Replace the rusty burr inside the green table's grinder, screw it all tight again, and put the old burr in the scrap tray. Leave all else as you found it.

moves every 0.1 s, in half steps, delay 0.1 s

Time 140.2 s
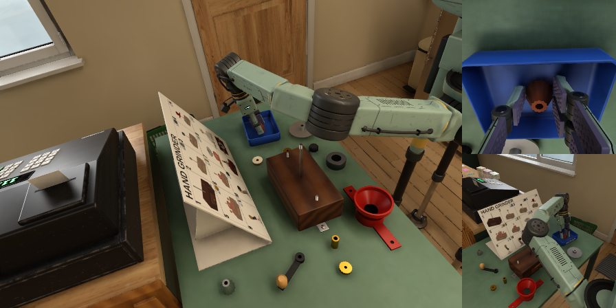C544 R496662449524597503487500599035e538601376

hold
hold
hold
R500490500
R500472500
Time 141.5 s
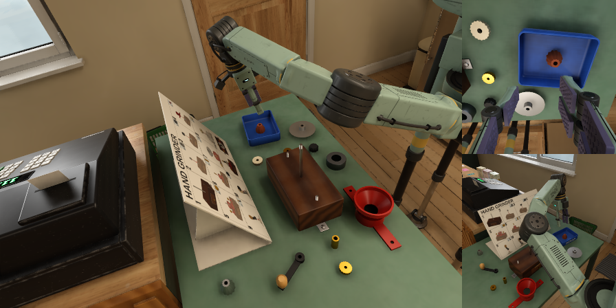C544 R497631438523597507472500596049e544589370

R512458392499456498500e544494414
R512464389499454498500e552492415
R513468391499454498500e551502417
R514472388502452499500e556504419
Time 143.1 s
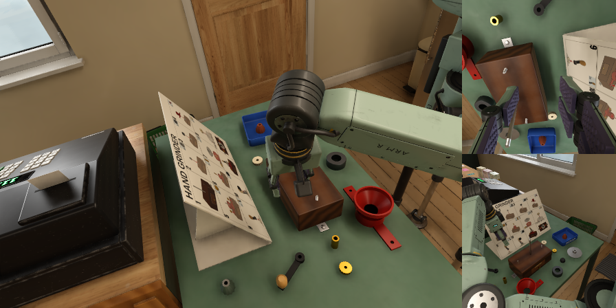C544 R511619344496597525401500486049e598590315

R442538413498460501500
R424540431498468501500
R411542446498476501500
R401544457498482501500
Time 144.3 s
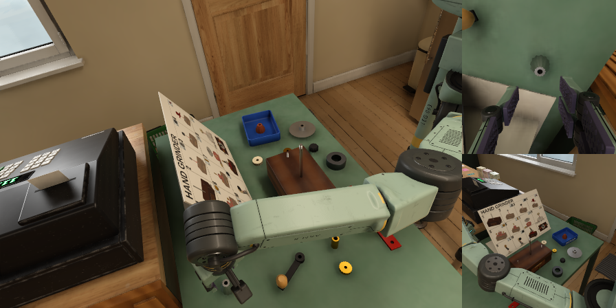C544 R471646315486597521418501442049e564605327

hold
hold
hold
R502518499
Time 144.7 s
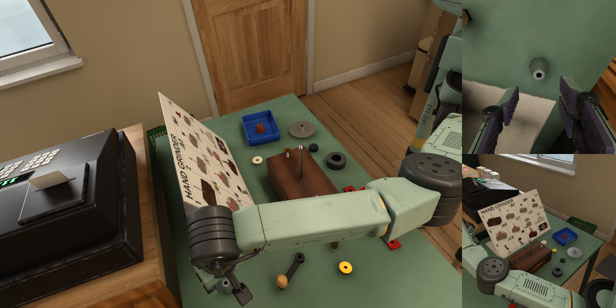C544 R471648315485597521418500442049e565606326

R503538496
R503554496
R501558497
R502550499
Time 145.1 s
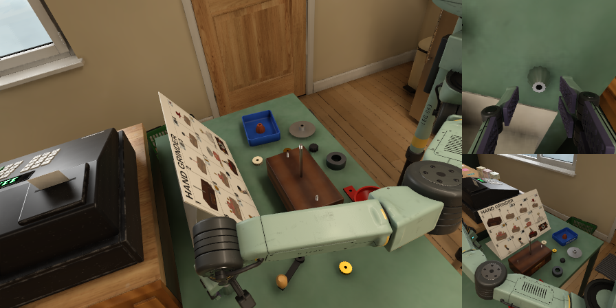C544 R471657314485597521418500442049e567609324

R500536500
R499516503
hold
hold
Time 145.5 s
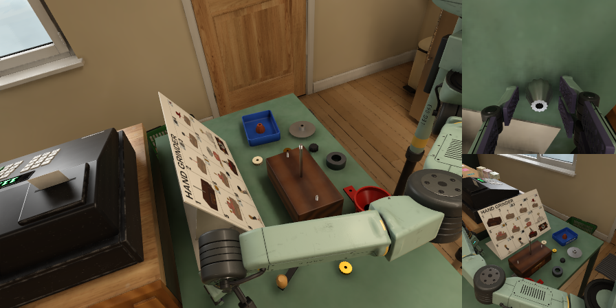C544 R471663314485597521418500442049e568613322

hold
R500500500500500500460
R500500500500500500460
R500500500500500500460
R500500500500500500460
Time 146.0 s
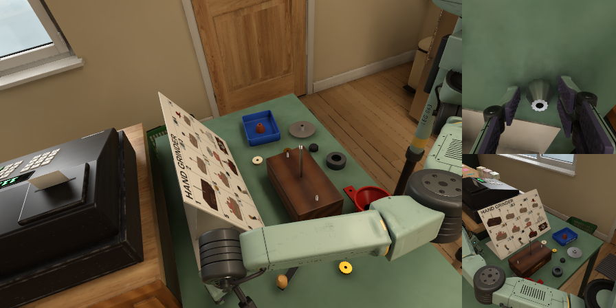C544 R471663314485597521418500442042e568613322

R500500500500500500466
hold
hold
hold
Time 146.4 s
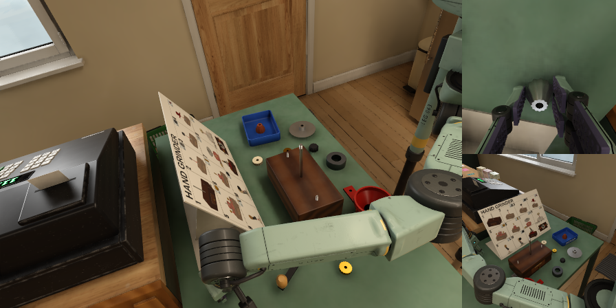C544 R471663314485597520418500442033e568613322

R500496500
R500482500
R500460500
R503430501500504500500
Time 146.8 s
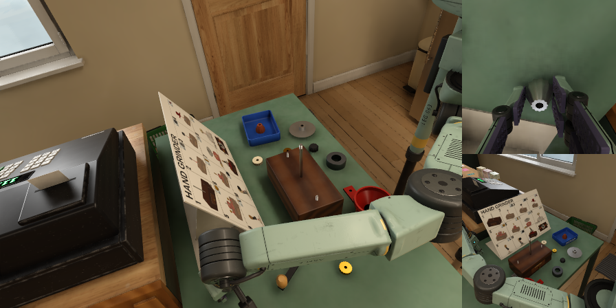C544 R471662314485597521418500442032e568612322

R504408503500506500500
R506394508500508500500
R511392513499508498500
R514394520499510498500
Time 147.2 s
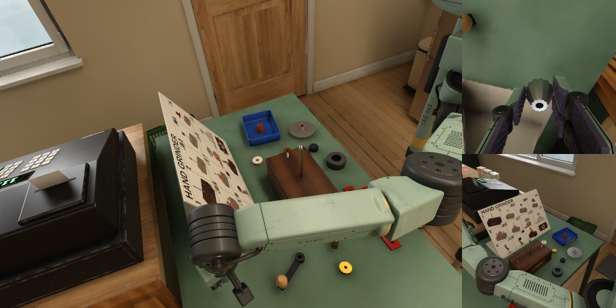C544 R472644315486597521416500445032e565604327

R519394524500512500500
R526398530500512500500
R531400536500512500500
R538404546500514500500
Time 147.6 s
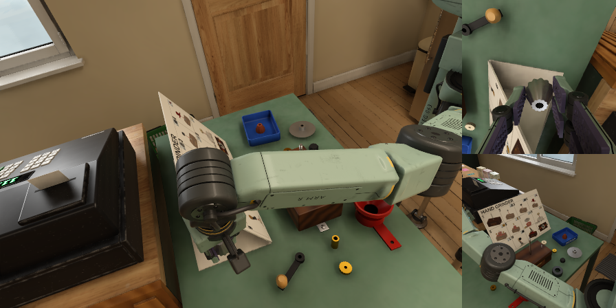C544 R476622320488597522412500452032e564594333

R543414550502514499500
R549424558502512499500
R555430567501512497500
R561442575499514498500
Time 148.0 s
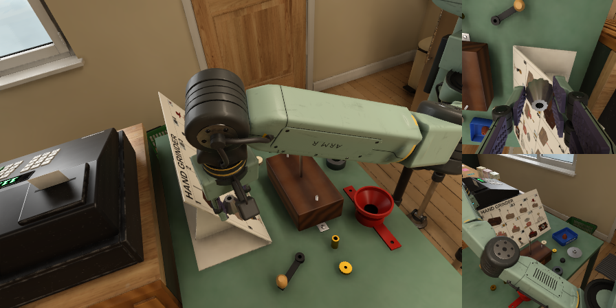C544 R484603330490597523408499460032e570585334

R563456578502514499500
R567472581502514499500e558484474
R569486582502512499500e552496470
R572500587502512499500e542516464
